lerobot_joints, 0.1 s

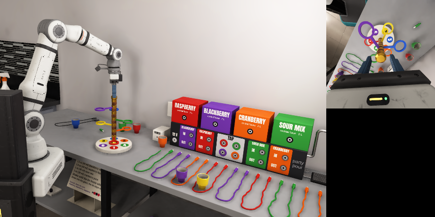R joints 40 15 97 -1 67 42, 444 -320 1173, 0 -1 -100, 99 15 0, 54. Torso joints 558. Base. Camera -1110 -522 1518, 97 -5 -26, -4 -100 5
{"j1.pos": 39.6, "j2.pos": 15.2, "j3.pos": 97.4, "j4.pos": -0.5, "j5.pos": 66.8, "j6.pos": 42.3, "grip.pos": 49, "t1.pos": 557.7, "forward.pos": 0.0, "left.pos": 0.0, "turn_left.pos": 0.0}

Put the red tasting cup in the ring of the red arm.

{"j1.pos": 39.5, "j2.pos": 16.3, "j3.pos": 92.4, "j4.pos": -0.5, "j5.pos": 70.8, "j6.pos": 40.5, "grip.pos": 73, "t1.pos": 557.6, "forward.pos": 0.0, "left.pos": 0.0, "turn_left.pos": 0.0}
